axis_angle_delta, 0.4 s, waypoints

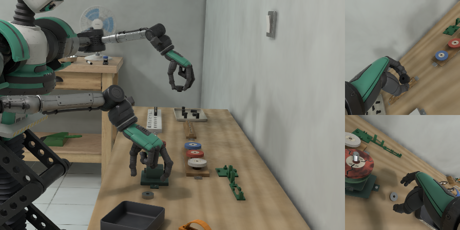R 511 -249 856, 0 0 -100, 100 -9 1, 67, tips 15 6 125, 24 88 125, 6 87 126, -10 41 61, -21 39 56. L 508 340 997, 0 0 -100, -100 1 0, 27, tips 15 -23 124, 23 -65 126, 7 -66 126, -10 -43 56, -22 -42 51. Base. Camera 733 -1433 1282, -14 97 -22, 99 15 4

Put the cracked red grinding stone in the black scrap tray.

right position: -0.5 7.1 10.9; rotation: 0.02 0.98 0.20 0.3; gripper: 7.0; thumb: 0.0 -0.1 0.0; index: 0.0 0.2 0.0; middle: 0.0 0.2 0.0; ring: 0.0 -0.1 0.4; little: 0.1 0.0 0.3
left position: 0.0 0.0 0.0; gripper: 1.2; thumb: 0.1 -1.3 -0.3; index: -0.1 0.7 -0.2; middle: -0.1 0.7 -0.2; ring: 0.0 0.1 0.0; little: 0.0 0.0 0.0
base: 0.0 0.0 0.0
